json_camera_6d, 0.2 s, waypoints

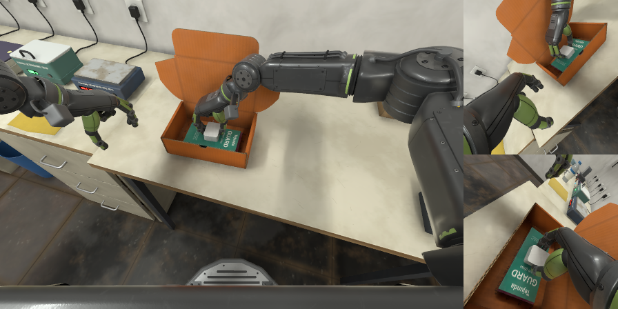R -59 -73 616, 2 57 82, -97 -19 16, 37, tips 15 19 124, 24 71 125, 6 72 126, -10 43 56, -22 42 51. L -272 -53 495, 0 58 82, -51 71 -50, 70, tips 15 -4 124, 24 -89 125, 6 -89 125, -10 -40 66, -21 -39 59. Base. Head 0 55. Camera 515, 0 -57 -82
{"right": {"position": [-0.059, -0.073, 0.616], "rotation": [-0.242, 0.803, -0.545, -0.970, -0.187, 0.155], "gripper": 0.037, "thumb": [0.015, 0.019, 0.124], "index": [0.024, 0.071, 0.125], "middle": [0.006, 0.072, 0.126], "ring": [-0.010, 0.043, 0.056], "little": [-0.022, 0.042, 0.051]}, "left": {"position": [-0.272, -0.053, 0.495], "rotation": [0.862, 0.414, -0.293, -0.508, 0.705, -0.495], "gripper": 0.070, "thumb": [0.015, -0.004, 0.124], "index": [0.024, -0.089, 0.125], "middle": [0.006, -0.089, 0.125], "ring": [-0.010, -0.040, 0.066], "little": [-0.021, -0.039, 0.059]}, "base": [0.000, 0.000, 0.000], "head": [0.001, 0.960]}

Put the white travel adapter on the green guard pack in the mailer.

{"right": {"position": [-0.059, -0.073, 0.616], "rotation": [-0.242, 0.803, -0.545, -0.970, -0.187, 0.156], "gripper": 0.024, "thumb": [0.014, 0.021, 0.124], "index": [0.024, 0.071, 0.125], "middle": [0.007, 0.072, 0.125], "ring": [-0.010, 0.043, 0.056], "little": [-0.022, 0.042, 0.051]}, "left": {"position": [-0.272, -0.053, 0.495], "rotation": [0.862, 0.415, -0.293, -0.508, 0.705, -0.495], "gripper": 0.069, "thumb": [0.015, -0.004, 0.124], "index": [0.024, -0.089, 0.125], "middle": [0.006, -0.089, 0.125], "ring": [-0.010, -0.040, 0.066], "little": [-0.021, -0.039, 0.059]}, "base": [0.000, 0.000, 0.000], "head": [-0.001, 0.958]}
